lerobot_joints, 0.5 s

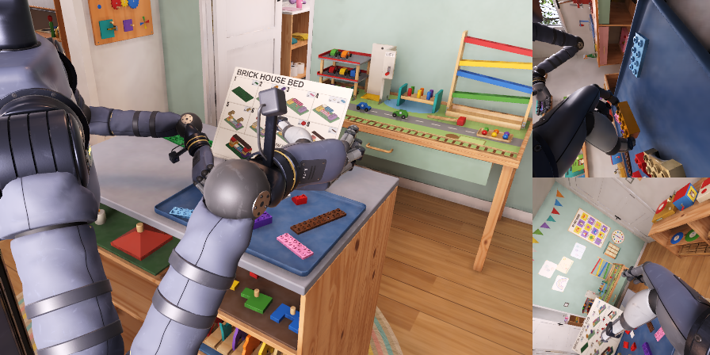R joints 0 38 30 141 73 -60 95, 443 -242 1174, 40 92 3, 90 -39 -19, 96, tips 15 -12 123, 21 106 124, 4 106 125, -13 107 122, -28 104 102. L joints 7 52 -23 107 104 -62 -135, 438 184 825, 59 -48 -65, 63 77 1, 37, tips 14 -12 124, 16 -84 125, 7 -44 67, -10 -40 60, -21 -39 55. Torso joints 682. Base. Camera 123 -782 1421, 36 80 -47, 92 -40 2
{"right_j1.pos": 0.3, "right_j2.pos": 37.7, "right_j3.pos": 30.4, "right_j4.pos": 141.2, "right_j5.pos": 72.8, "right_j6.pos": -60.1, "right_j7.pos": 94.8, "right_grip.pos": 100, "right_thumb_x.pos": 15.0, "right_thumb_y.pos": -12.0, "right_thumb_z.pos": 123.1, "right_index_x.pos": 21.1, "right_index_y.pos": 105.6, "right_index_z.pos": 124.2, "right_middle_x.pos": 4.0, "right_middle_y.pos": 106.3, "right_middle_z.pos": 125.3, "right_ring_x.pos": -12.5, "right_ring_y.pos": 106.7, "right_ring_z.pos": 121.6, "right_little_x.pos": -28.1, "right_little_y.pos": 104.4, "right_little_z.pos": 102.2, "left_j1.pos": 7.1, "left_j2.pos": 52.3, "left_j3.pos": -23.0, "left_j4.pos": 107.1, "left_j5.pos": 104.4, "left_j6.pos": -61.7, "left_j7.pos": -134.5, "left_grip.pos": 39, "left_thumb_x.pos": 14.5, "left_thumb_y.pos": -11.5, "left_thumb_z.pos": 124.3, "left_index_x.pos": 15.6, "left_index_y.pos": -83.8, "left_index_z.pos": 125.3, "left_middle_x.pos": 6.6, "left_middle_y.pos": -43.9, "left_middle_z.pos": 67.3, "left_ring_x.pos": -9.7, "left_ring_y.pos": -40.2, "left_ring_z.pos": 59.9, "left_little_x.pos": -21.0, "left_little_y.pos": -39.5, "left_little_z.pos": 54.6, "t1.pos": 681.6, "forward.pos": 0.0, "left.pos": 0.0, "turn_left.pos": 0.0}

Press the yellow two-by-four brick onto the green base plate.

{"right_j1.pos": 0.3, "right_j2.pos": 37.7, "right_j3.pos": 30.4, "right_j4.pos": 141.2, "right_j5.pos": 72.8, "right_j6.pos": -60.1, "right_j7.pos": 94.8, "right_grip.pos": 100, "right_thumb_x.pos": 14.9, "right_thumb_y.pos": -12.0, "right_thumb_z.pos": 123.1, "right_index_x.pos": 21.1, "right_index_y.pos": 105.6, "right_index_z.pos": 124.3, "right_middle_x.pos": 3.9, "right_middle_y.pos": 106.3, "right_middle_z.pos": 125.3, "right_ring_x.pos": -12.6, "right_ring_y.pos": 106.7, "right_ring_z.pos": 121.6, "right_little_x.pos": -28.1, "right_little_y.pos": 104.3, "right_little_z.pos": 102.2, "left_j1.pos": 7.1, "left_j2.pos": 52.9, "left_j3.pos": -22.5, "left_j4.pos": 108.1, "left_j5.pos": 104.6, "left_j6.pos": -61.6, "left_j7.pos": -133.5, "left_grip.pos": 23, "left_thumb_x.pos": 16.7, "left_thumb_y.pos": -38.6, "left_thumb_z.pos": 119.3, "left_index_x.pos": 17.7, "left_index_y.pos": -57.4, "left_index_z.pos": 120.5, "left_middle_x.pos": 6.6, "left_middle_y.pos": -43.9, "left_middle_z.pos": 62.8, "left_ring_x.pos": -9.7, "left_ring_y.pos": -41.3, "left_ring_z.pos": 57.2, "left_little_x.pos": -21.2, "left_little_y.pos": -40.5, "left_little_z.pos": 51.6, "t1.pos": 681.6, "forward.pos": 0.0, "left.pos": 0.0, "turn_left.pos": 0.0}
